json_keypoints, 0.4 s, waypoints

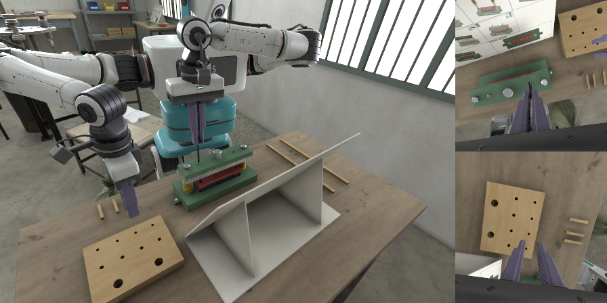R 409 -309 108, 0 -1 -100, -99 -17 0, 25. L 329 -109 202, 0 0 -100, 2 -100 0, 4. Base. Camera 836 -284 539, -72 38 -58, 44 90 4
{"right": {"points": [409.5, -307.9, 227.6, 431.8, -304.7, 107.6, 387.1, -312.5, 107.6]}, "left": {"points": [328.7, -108.3, 321.6, 329.0, -120.8, 201.7, 328.5, -96.6, 201.6]}, "base": [0.0, 0.0, 0.000]}

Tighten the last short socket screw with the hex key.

{"right": {"points": [409.6, -307.9, 227.6, 431.9, -304.7, 107.6, 387.2, -312.5, 107.6]}, "left": {"points": [328.5, -108.5, 320.6, 328.5, -118.8, 200.7, 328.8, -98.8, 200.6]}, "base": [0.1, 0.0, 0.000]}
